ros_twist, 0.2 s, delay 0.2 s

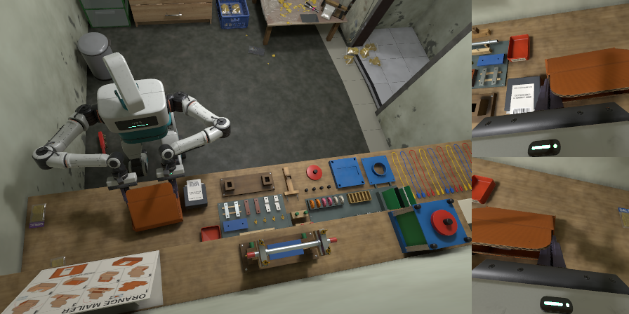R 539 -98 899, 62 0 -78, -1 -100 0, 2. L 540 126 899, 61 0 -79, -1 -100 0, 2. Base. Camera 927 197 2326, -34 18 -92, 23 97 10

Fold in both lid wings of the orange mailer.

right_twist: {linear: {x: 0.000, y: 0.000, z: 0.000}, angular: {x: 0.00, y: 0.00, z: 0.00}}
right_gripper: {position: 0.000}
left_twist: {linear: {x: 0.000, y: 0.000, z: 0.000}, angular: {x: 0.00, y: 0.00, z: 0.00}}
left_gripper: {position: 0.021}
cmd_vel: {linear: {x: 0.000, y: 0.000}, angular: {z: 0.00}}
